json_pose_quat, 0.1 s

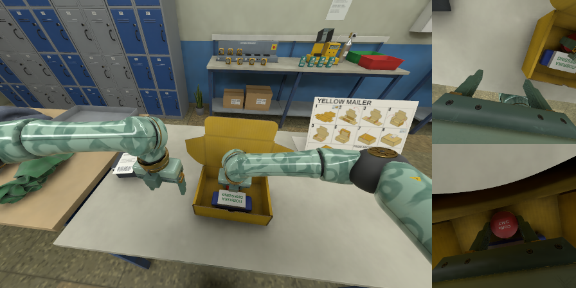R 494 -32 802, 27 -1 -96, -7 -100 0, 54. L 391 177 926, 1 0 -100, -6 -100 0, 86. Base. Head 5 43. Camera 172 8 1323, 73 7 -68, 9 -100 0
{"right": {"position": [0.494, -0.032, 0.802], "rotation": [0.002, 0.990, -0.033, 0.137], "gripper": 0.054}, "left": {"position": [0.391, 0.177, 0.926], "rotation": [0.002, 0.999, -0.032, 0.004], "gripper": 0.086}, "base": [0.000, 0.000, 0.000], "head": [0.092, 0.742]}

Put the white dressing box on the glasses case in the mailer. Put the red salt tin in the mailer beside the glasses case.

{"right": {"position": [0.494, -0.031, 0.801], "gripper": 0.065}, "left": {"position": [0.392, 0.176, 0.926], "rotation": [0.002, 0.999, -0.036, 0.004], "gripper": 0.081}}
